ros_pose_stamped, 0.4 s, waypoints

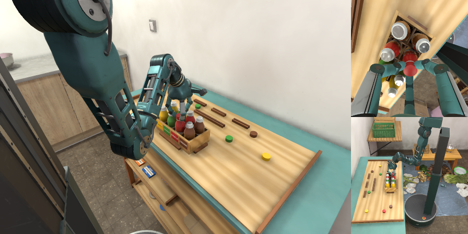R 353 232 146, 0 0 -100, -96 -29 0, 23, tips 0 -18 150, 18 10 150, -18 11 150. Base. Camera 102 -350 577, 30 77 -57, 92 -39 -4
pose: {position: {x: 0.3525, y: 0.2322, z: 0.1457}, orientation: {x: -0.803, y: 0.595, z: 0.002, w: 0.000}}
gripper: {position: 0.0230}
thumb: {thumb_x: 0.0000, thumb_y: -0.0178, thumb_z: 0.1501}
index: {index_x: 0.0178, index_y: 0.0103, index_z: 0.1502}
middle: {middle_x: -0.0183, middle_y: 0.0106, middle_z: 0.1502}
base: {forward: 0.0000, left: 0.0000, turn_left: 0.000}

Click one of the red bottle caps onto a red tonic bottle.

pose: {position: {x: 0.3533, y: 0.2313, z: 0.1471}, orientation: {x: -0.803, y: 0.595, z: 0.002, w: 0.000}}
gripper: {position: 0.0412}
thumb: {thumb_x: 0.0000, thumb_y: 0.0220, thumb_z: 0.1188}
index: {index_x: -0.0287, index_y: -0.0164, index_z: 0.1003}
middle: {middle_x: 0.0277, middle_y: -0.0164, middle_z: 0.1019}
